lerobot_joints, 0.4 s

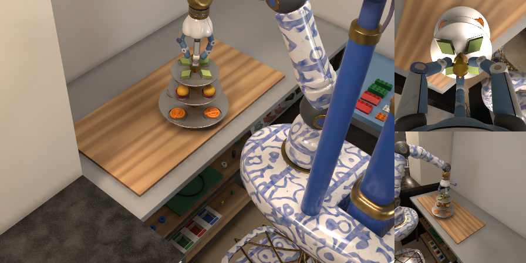R joints -40 20 -43 103 17 62 154, 488 41 230, 1 3 -100, -96 -28 -2, 36, tips 0 -26 146, 22 13 147, -23 13 147. Torso joints 530. Base. Camera -419 944 1188, 50 -51 -71, -69 -72 4
{"j1.pos": -39.5, "j2.pos": 19.9, "j3.pos": -43.0, "j4.pos": 103.2, "j5.pos": 17.1, "j6.pos": 62.5, "j7.pos": 154.1, "grip.pos": 26, "thumb_x.pos": 0.0, "thumb_y.pos": -26.2, "thumb_z.pos": 146.1, "index_x.pos": 22.3, "index_y.pos": 13.0, "index_z.pos": 146.6, "middle_x.pos": -23.1, "middle_y.pos": 13.2, "middle_z.pos": 146.7, "t1.pos": 530.0, "forward.pos": 0.0, "left.pos": 0.0, "turn_left.pos": 0.0}

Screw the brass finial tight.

{"j1.pos": -30.7, "j2.pos": 19.2, "j3.pos": -32.3, "j4.pos": 101.2, "j5.pos": 13.2, "j6.pos": 64.2, "j7.pos": 105.8, "grip.pos": 27, "thumb_x.pos": 0.0, "thumb_y.pos": -27.8, "thumb_z.pos": 146.1, "index_x.pos": 23.9, "index_y.pos": 13.8, "index_z.pos": 146.6, "middle_x.pos": -23.0, "middle_y.pos": 13.0, "middle_z.pos": 146.7, "t1.pos": 530.0, "forward.pos": -0.2, "left.pos": 0.0, "turn_left.pos": 0.0}
